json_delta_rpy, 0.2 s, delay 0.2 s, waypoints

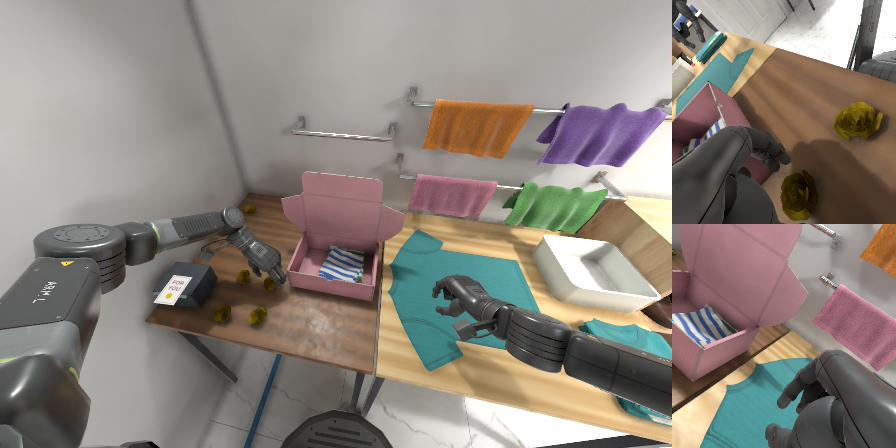R 403 -196 903, 21 22 -95, 95 19 26, 8, tips 15 30 124, 15 64 125, 7 44 74, -10 40 66, -22 39 59. L 472 284 802, 2 0 -100, 30 95 0, 62, tips 15 -8 124, 24 -85 125, 6 -86 125, -10 -40 66, -22 -39 60. Base. Head 8 42. Camera 81 12 1434, 72 10 -68, 14 -99 0

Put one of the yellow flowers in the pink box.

{"right": {"position": {"x": -0.3, "y": -0.2, "z": 0.1}, "rotation": {"roll": 0.3, "pitch": 0.5, "yaw": -0.1}, "thumb": {"thumb_x": -0.1, "thumb_y": 0.1, "thumb_z": 0.0}, "index": {"index_x": 0.0, "index_y": 0.6, "index_z": -0.5}, "ring": {"ring_x": -0.1, "ring_y": 1.2, "ring_z": -0.8}, "little": {"little_x": 0.2, "little_y": 0.0, "little_z": 0.6}}, "left": {"position": {"x": 0.2, "y": 0.2, "z": -23.6}, "rotation": {"roll": 0.0, "pitch": 0.3, "yaw": -0.5}, "grip": 0.64, "thumb": {"thumb_x": 0.1, "thumb_y": 0.1, "thumb_z": 0.0}, "index": {"index_x": 0.0, "index_y": 0.2, "index_z": 0.0}, "middle": {"middle_x": 0.0, "middle_y": -0.1, "middle_z": 0.0}, "ring": {"ring_x": -0.1, "ring_y": -0.2, "ring_z": -0.9}, "little": {"little_x": 0.7, "little_y": 0.0, "little_z": -0.2}}, "base": {"forward": 0.7, "left": 0.7, "turn_left": 0.0}}
